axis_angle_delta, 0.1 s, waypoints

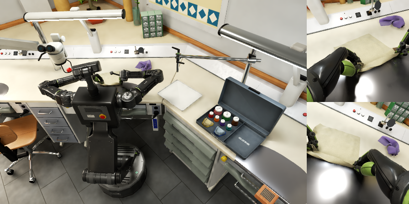R 469 -41 27, 1 31 -95, 100 0 1, 0, tips 18 48 123, 26 54 127, 5 38 119, -10 43 56, -22 42 51. L 469 139 30, 1 -48 -88, -100 -2 0, 0, tips 18 -47 121, 23 -59 125, 5 -52 123, -10 -43 56, -22 -42 51. Base. Camera -938 -536 1235, 69 10 -71, 8 -99 -6

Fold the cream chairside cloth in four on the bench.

right position: 0.0 0.0 0.0; rotation: 0.15 -0.99 0.05 0.4; thumb: 0.2 3.1 -1.9; index: -0.7 -2.2 -1.0; middle: -0.1 -0.5 -0.4; ring: 0.0 0.0 0.0; little: 0.0 0.0 0.0
left position: -1.2 0.2 0.3; rotation: -0.89 -0.09 0.45 7.4; thumb: 0.2 -2.4 -1.4; index: -0.2 1.9 -0.8; middle: 0.0 1.0 -0.6; ring: 0.0 0.1 0.0; little: 0.1 0.0 0.0
base: 0.0 0.0 0.0
